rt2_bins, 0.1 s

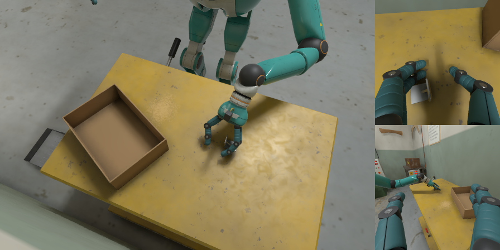R 401 -221 280, 51 86 -7, 86 -51 2, 126, tips 0 -75 146, 12 74 147, -12 74 147. L 674 226 27, 73 -15 -67, -21 -98 -1, 45, tips 0 32 145, 12 -30 147, -12 -30 147. Camera 1008 293 780, -43 -21 -88, -38 92 -4

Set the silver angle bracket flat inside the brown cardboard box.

0 128 128 128 128 128 128 0 128 128 128 128 128 128 128 128 128 128 132 128 128 128 128 163 128 128 128 128 128 128 128 128 128
